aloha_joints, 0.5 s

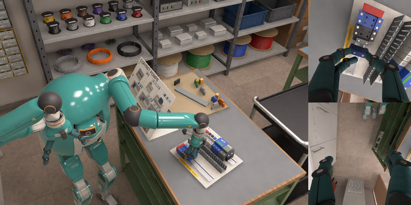R joints 140 78 -73 99 128 -116 -28, 377 -225 385, 0 0 -100, 0 100 0, 126, tips 0 -75 146, 12 74 147, -12 74 147. L joints 122 -2 115 81 84 86 47, 566 328 76, 1 -1 -100, -18 98 -1, 21, tips 0 21 145, 12 -24 147, -12 -11 144. Torso joints 438. Base. Camera 1066 -432 1215, -54 51 -67, 67 74 2
[2.133, -0.030, 2.002, 1.412, 1.459, 1.508, 0.827, 0.17, 0.000, 0.021, 0.145, 0.012, -0.024, 0.147, -0.012, -0.011, 0.144, 2.450, 1.356, -1.278, 1.720, 2.242, -2.024, -0.487, 1.00, 0.000, -0.075, 0.146, 0.012, 0.074, 0.147, -0.012, 0.074, 0.147, 0.438, 0.000, 0.000, 0.000]

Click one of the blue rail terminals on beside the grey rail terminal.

[2.121, -0.041, 2.013, 1.458, 1.469, 1.502, 0.798, 0.05, 0.000, 0.012, 0.143, 0.012, -0.010, 0.143, -0.012, -0.012, 0.144, 2.450, 1.355, -1.278, 1.720, 2.242, -2.024, -0.487, 1.00, 0.000, -0.075, 0.146, 0.012, 0.074, 0.147, -0.012, 0.074, 0.147, 0.438, 0.000, 0.000, 0.000]
